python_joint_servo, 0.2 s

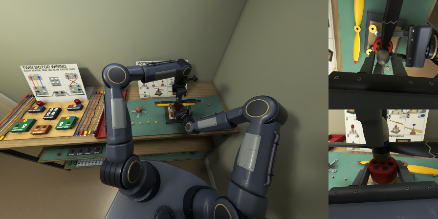R joints -11 62 15 110 -9 -51 -31, 545 114 115, 74 61 -26, 64 -77 0, 57. L joints 9 48 44 76 -49 82 -18, 543 113 194, 0 0 -100, -86 -51 0, 36. Torso joints 568. Base. Head 20 52. Camera 45 27 715, 58 21 -79, 35 -94 0
right.servo_j([-0.187, 1.080, 0.267, 1.922, -0.154, -0.898, -0.539])
right.gripper.move(0.057)
left.servo_j([0.157, 0.833, 0.774, 1.323, -0.862, 1.435, -0.318])
left.gripper.move(0.036)
torso.move(0.568)
base.move(0.000, 0.000, 0.000)
head.move(0.352, 0.901)

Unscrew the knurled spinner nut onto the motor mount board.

right.servo_j([-0.187, 1.081, 0.266, 1.921, -0.154, -0.898, -0.539])
right.gripper.move(0.047)
left.servo_j([0.200, 0.869, 0.866, 1.322, -0.928, 1.476, -0.796])
head.move(0.350, 0.901)
